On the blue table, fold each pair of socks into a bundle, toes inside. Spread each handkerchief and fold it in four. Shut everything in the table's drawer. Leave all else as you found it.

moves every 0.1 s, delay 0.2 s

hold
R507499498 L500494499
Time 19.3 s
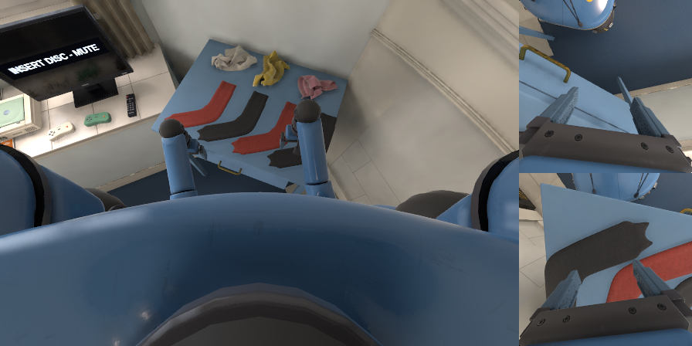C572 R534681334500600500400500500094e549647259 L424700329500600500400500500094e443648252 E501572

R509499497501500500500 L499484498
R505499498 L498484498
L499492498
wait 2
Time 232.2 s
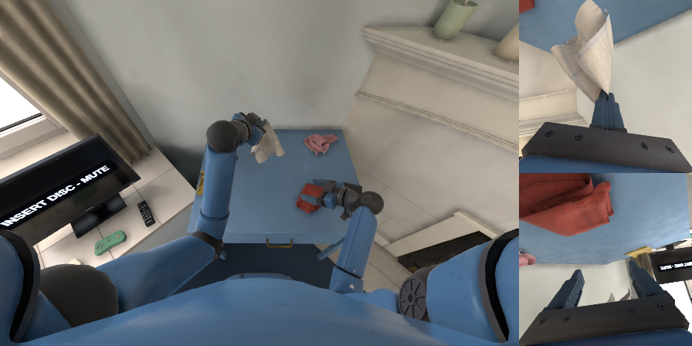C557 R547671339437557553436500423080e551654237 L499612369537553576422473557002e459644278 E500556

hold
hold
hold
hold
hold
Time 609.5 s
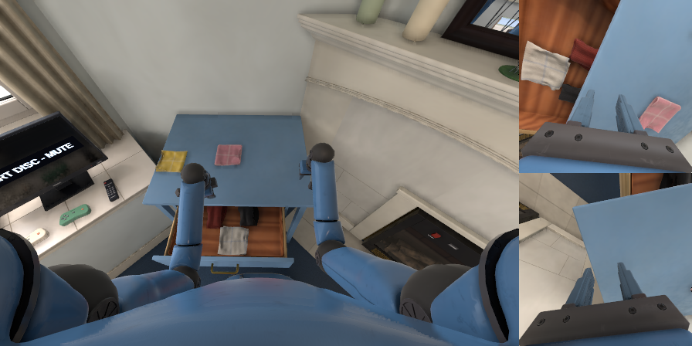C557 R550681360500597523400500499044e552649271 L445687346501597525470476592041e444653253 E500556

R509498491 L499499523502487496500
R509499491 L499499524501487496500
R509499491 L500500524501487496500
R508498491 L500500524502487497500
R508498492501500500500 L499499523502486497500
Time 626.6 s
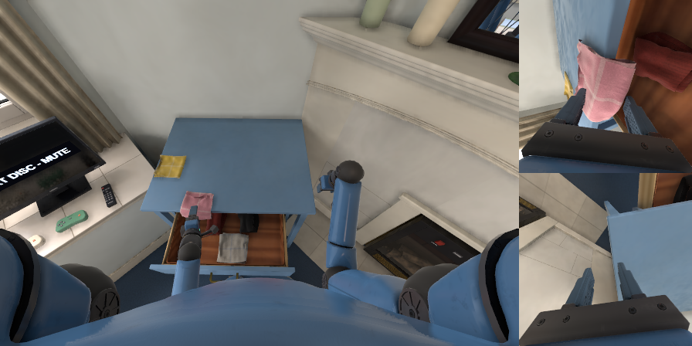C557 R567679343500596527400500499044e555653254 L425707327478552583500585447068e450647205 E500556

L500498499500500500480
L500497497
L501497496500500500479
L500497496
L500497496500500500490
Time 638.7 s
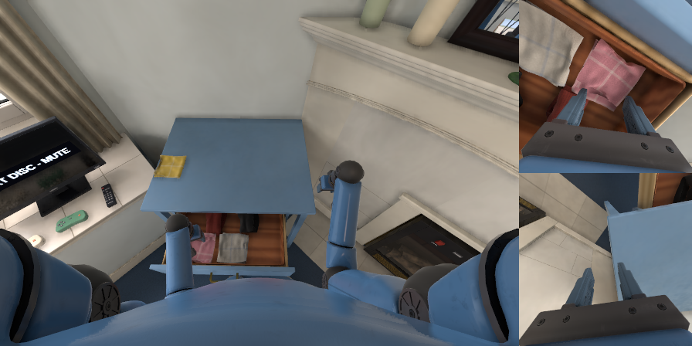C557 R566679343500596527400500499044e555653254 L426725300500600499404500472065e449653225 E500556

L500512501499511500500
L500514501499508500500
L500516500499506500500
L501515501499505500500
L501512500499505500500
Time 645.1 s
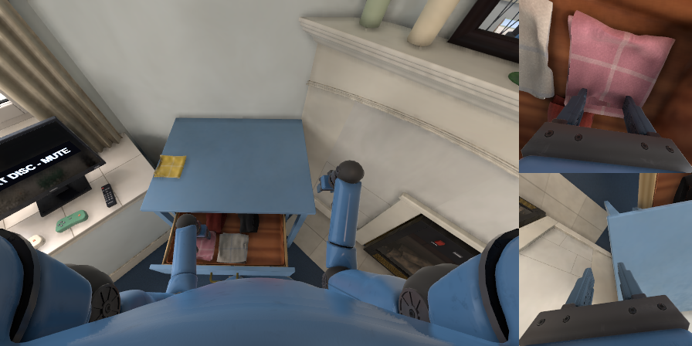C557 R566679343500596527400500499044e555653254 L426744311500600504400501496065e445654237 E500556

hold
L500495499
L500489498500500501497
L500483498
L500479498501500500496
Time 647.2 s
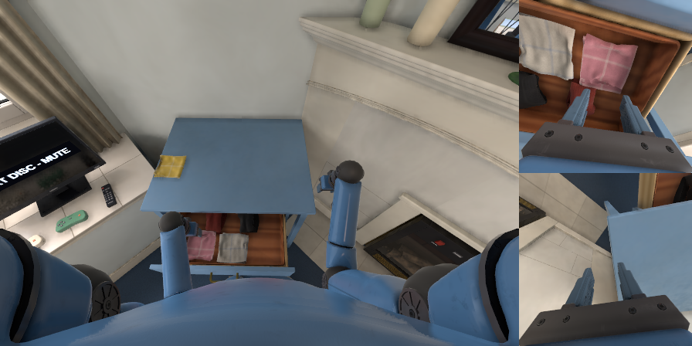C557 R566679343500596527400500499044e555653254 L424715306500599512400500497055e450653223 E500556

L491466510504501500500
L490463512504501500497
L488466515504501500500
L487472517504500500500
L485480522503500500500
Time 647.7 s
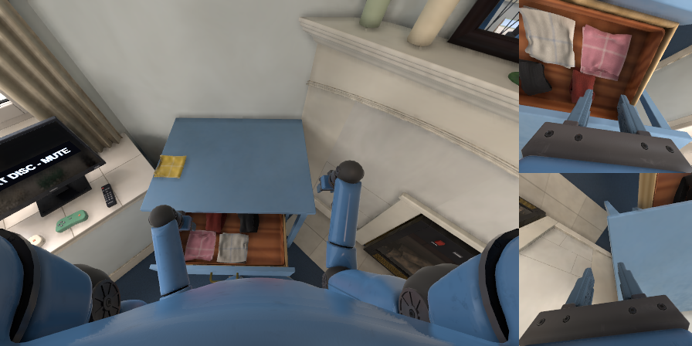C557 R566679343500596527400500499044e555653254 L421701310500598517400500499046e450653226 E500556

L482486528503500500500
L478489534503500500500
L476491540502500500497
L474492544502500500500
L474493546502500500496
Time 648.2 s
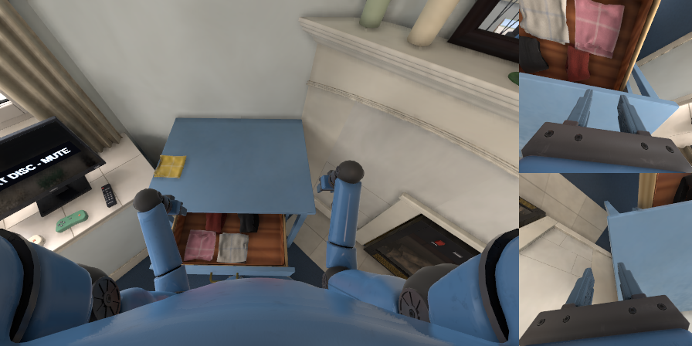C557 R566679343500596527400500499044e555653254 L411691324500597524400500499046e444654240 E500556

L476494544502500501500
L478496541503500501500
L481498538
L483499535502500500500
L484501534502500500500
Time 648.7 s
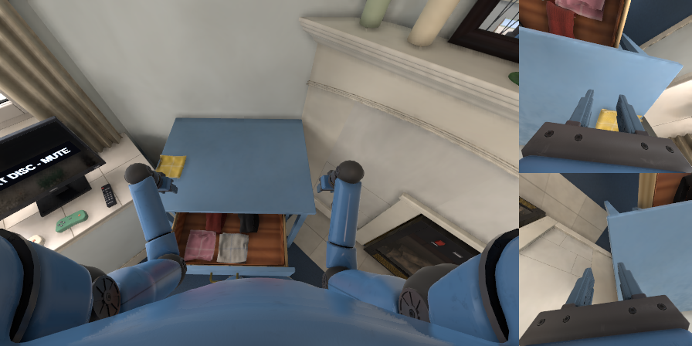C557 R567679343500596527400500499044e555653254 L398688348500596527400500499042e433650262 E500556

L484504534502500500500
L484505533
L485505532502500500500
L486505531
L487505529502500501500
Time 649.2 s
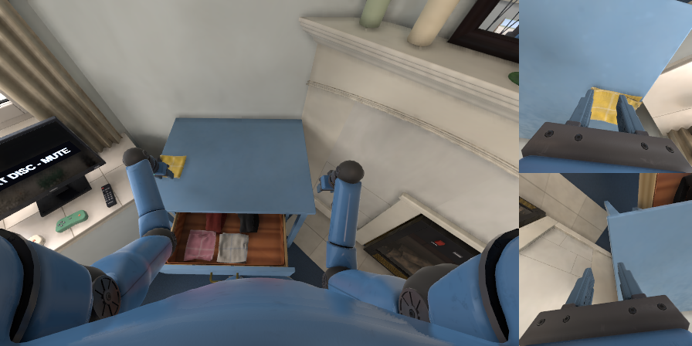C557 R567679343500596527400500499044e555653254 L389689367500596529400500500042e424642279 E500556

L488505526
L489505524
L491504520501500500500
L493502515
L496501508
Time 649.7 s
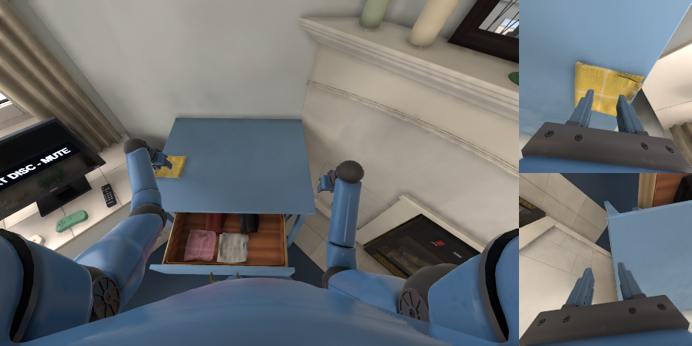C557 R566679343500596527400500499044e555653254 L381692382500595531400500500042e417632293 E500556

hold
hold
hold
hold
L500505503501501500500
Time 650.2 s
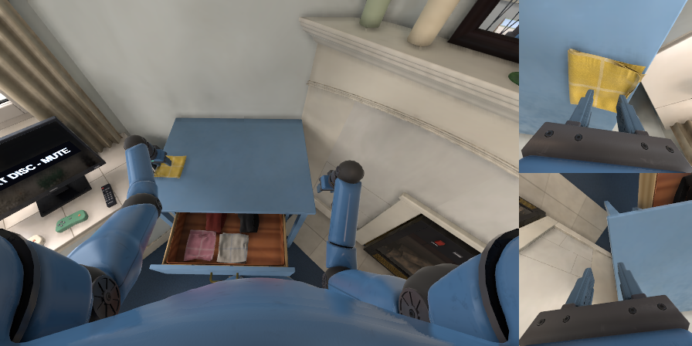C557 R566679343500596527400500499044e555653254 L380693387500595532400500500042e415627297 E500556

L499510506501503500500
L499511507500504500500
L499511507500503500500
L500510505
L500509504
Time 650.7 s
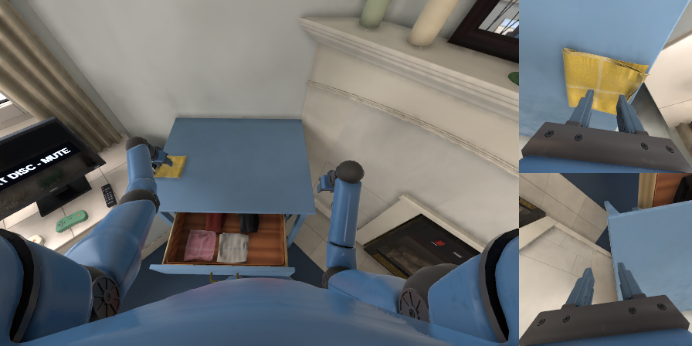C557 R567679343500596527400500499044e555653254 L379697389501594533400500504042e414624300 E500556

L500507503
L500506502
hold
hold
hold
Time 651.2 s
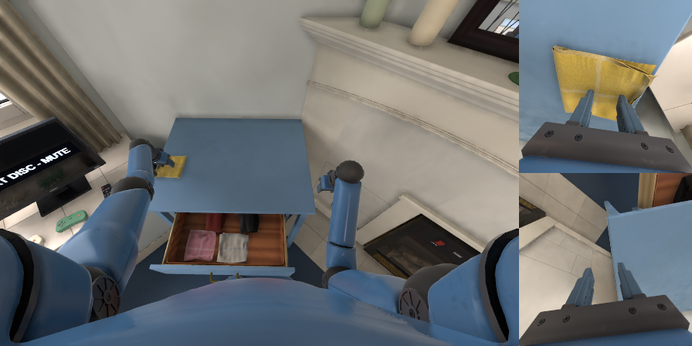C557 R566679343500596527400500499044e555653254 L379702391501594533400500505042e411616305 E500556

hold
hold
L500500500
L500501501
L500502501
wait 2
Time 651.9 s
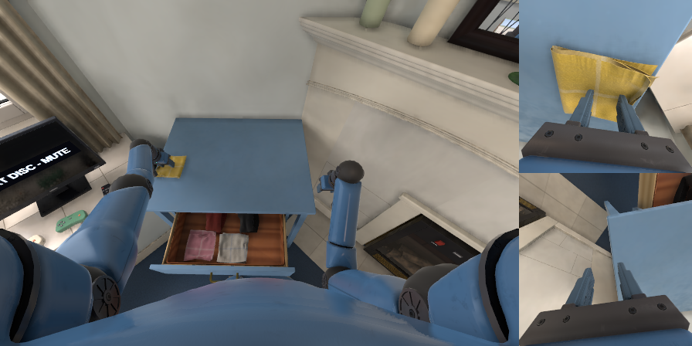C557 R566679343500596527400500499044e555653254 L379702391501594533400500505042e411615306 E500556

L500502500
hold
L501503500
L502503500
L504503499
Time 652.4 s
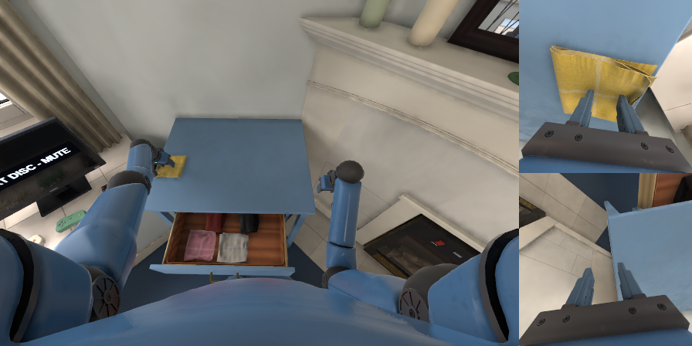C557 R566679343500596527400500499044e555653254 L379702392501594533400500505042e410613307 E500556

L507503499
L511503499
L515503498
L517503498
L518504498
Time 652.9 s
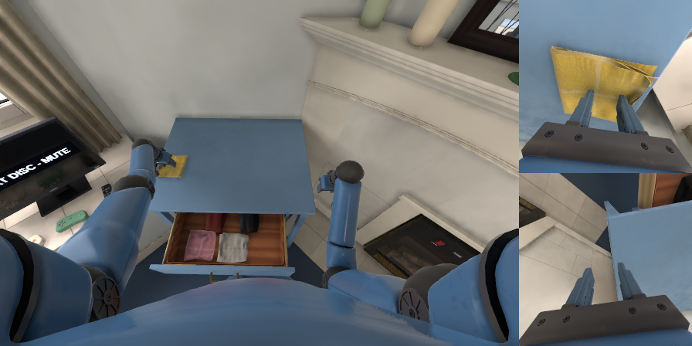C557 R567679343500596527400500499044e555653254 L381702392501594533400500505042e413617305 E500556

L518504498
L519504498
L519504498
L515504498
L508504498
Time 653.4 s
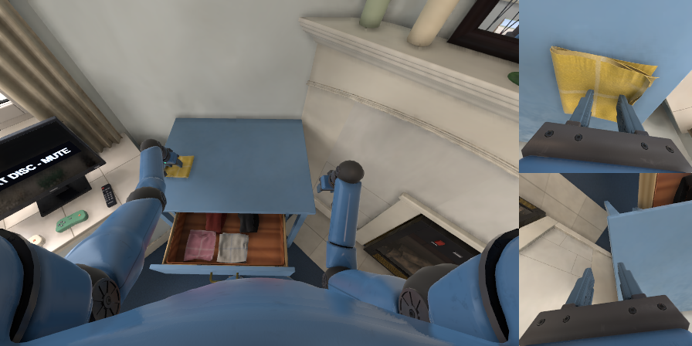C557 R566679343500596527400500499044e555653254 L390702391501594533400500505042e419625301 E500556

hold
hold
L502504499
L509504498500501500500
L517504498
L523504497499501500500
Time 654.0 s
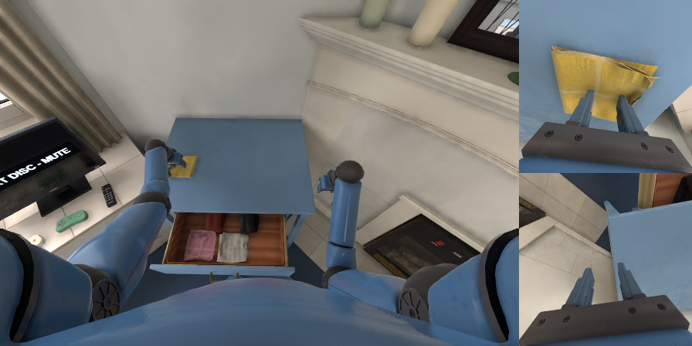C557 R566679343500596527400500499044e555653254 L394702391501594533400500505042e421627299 E500556

L527504497
L530504497499501499500
L532505497
L532505497499501500500
L533504496499502500500
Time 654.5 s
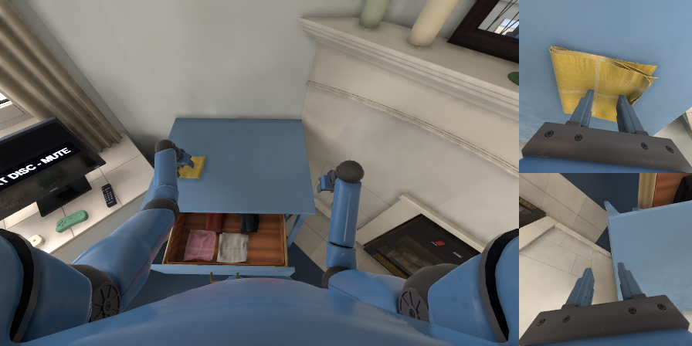C557 R566679343500596527400500499044e555653254 L406702390502594533400500506042e427632296 E500556

L532505496
L531505496499502499500
L530504496499503499500
L529504496500504500500
L529504496500504500500
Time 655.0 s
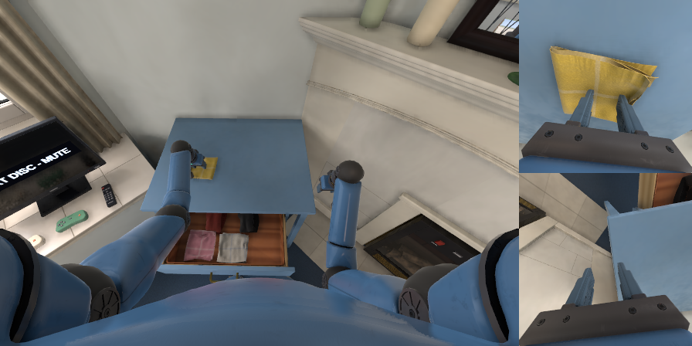C557 R566679343500596527400500499044e555653254 L422702389503595533400500509042e435636293 E500556

L530504496499504500500
L529504496499504500500
L529504496499504499500
L529503495499505499500
L528503495500505500500
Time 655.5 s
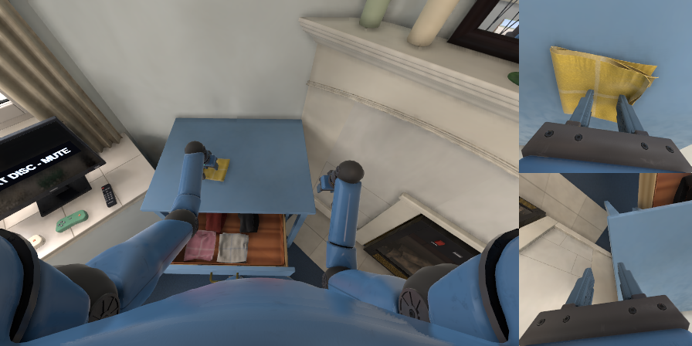C557 R566679343500596527400500499044e555653254 L438702388505595532401500516042e441639290 E500556

L528503495500505500500
L528503493499505500500
L529503492499507500500
L529503493500509499500
L529503492500510499500
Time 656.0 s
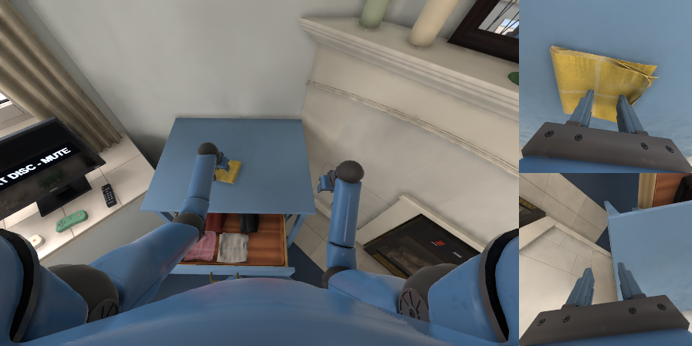C557 R566679343500596527400500499044e555653254 L452702386508595531403500525042e446640288 E500556

L529503491500510500500
L530503490499511500500
L529502489499511500500
L528502488500510500500
L526502488500510500500
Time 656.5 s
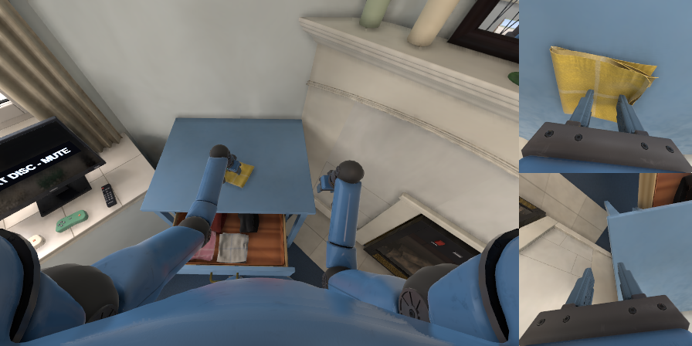C557 R567679343500596527400500499044e555653254 L468702382514595530409500542042e450641286 E500556

L524502487499511499500
L523502486499512499500
L521502485500512500500
L521502484500513500500
L520502484499514500500
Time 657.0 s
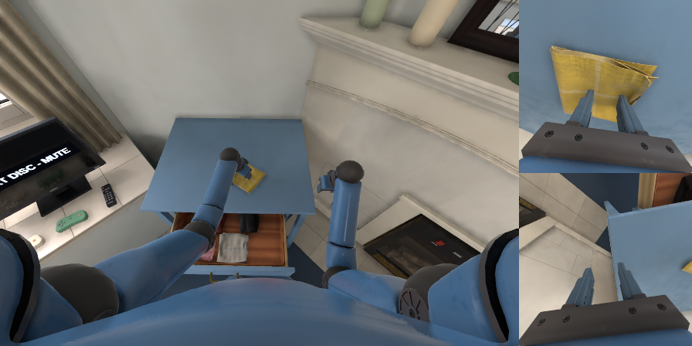C557 R566679343500596527400500499044e555653254 L481702376520595526419500559042e454643282 E500556

L520502483499514500500
L519502482500514500500
L518502482500515500500
L516502481499515500500
L514502481499515500500
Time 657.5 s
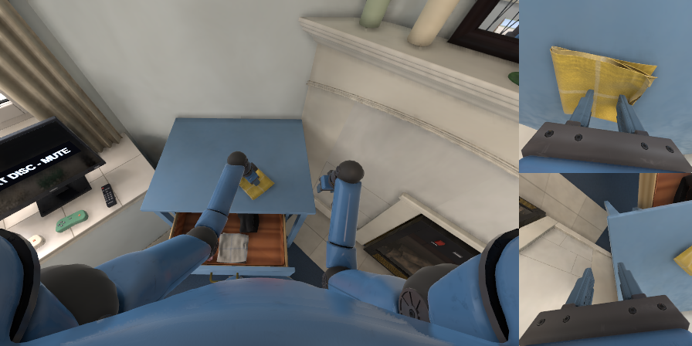C557 R566679343500596527400500499044e555653254 L492702367525595521437500577042e456644278 E500556

L512502481500515500500
L511502480500515500500
L509503480499515500500
L509503480499515500500
L508503480499515500500
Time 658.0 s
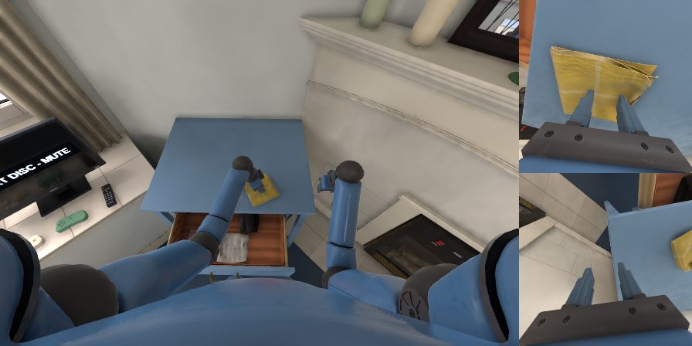C557 R566679343500596527400500499044e555653254 L499702358529595513461499592042e456646274 E500556

L508503480499514500500
L506502482500512500500
L505503482500510500500
L504503482499508500500
L502503482499506500500
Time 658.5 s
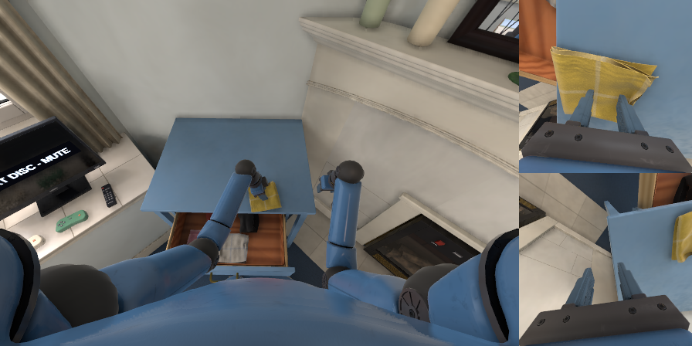C557 R566679343500596527400500499044e555653254 L504702348532595505485500599042e457648271 E500556

L501503482499505500500
L500503483499505500500
L500504485500504500500
L499504488500503500500
L499504492499502500500
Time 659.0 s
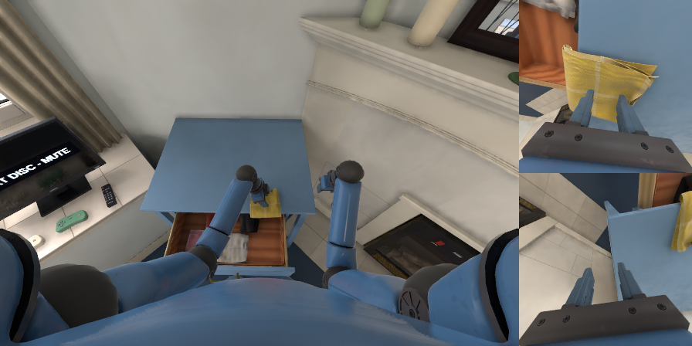C557 R566679343500596527400500499044e555653254 L505702340532595501497500600042e455649266 E500556

hold
hold
hold
hold
hold
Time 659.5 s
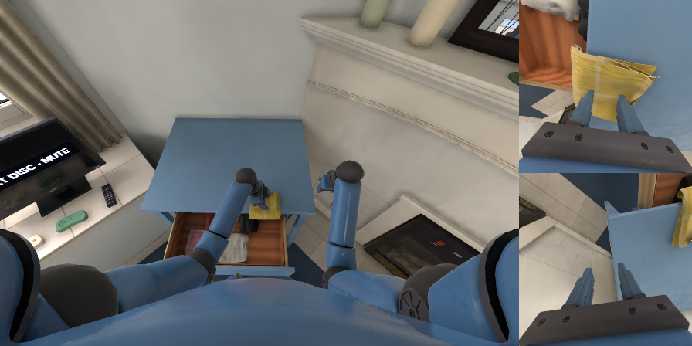C557 R566679343500596527400500499044e555653254 L505702337533595500500500600042e455650264 E500556

L499497499501500501500
L499493497501500501504
L499491497502500501500
L498491496503499501510
L498494494508499502500
L499498491513500502507
